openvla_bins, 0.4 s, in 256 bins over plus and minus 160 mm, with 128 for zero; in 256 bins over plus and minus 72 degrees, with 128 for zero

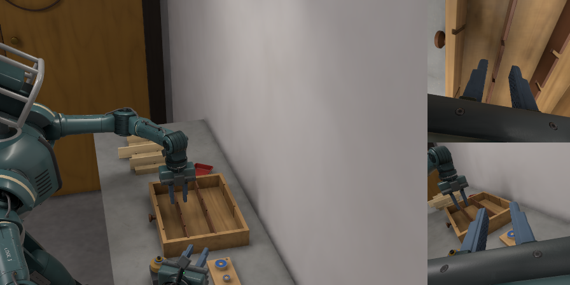R -40 273 1361, 32 -46 83, 95 15 -29, 30. L -114 182 1768, 2 88 48, 97 -13 20, 30. Base. Camera 1096, -1 -88 -48

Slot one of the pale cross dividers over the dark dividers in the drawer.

128 128 128 128 128 128 69 110 91 175 128 110 118 70 128 128 128
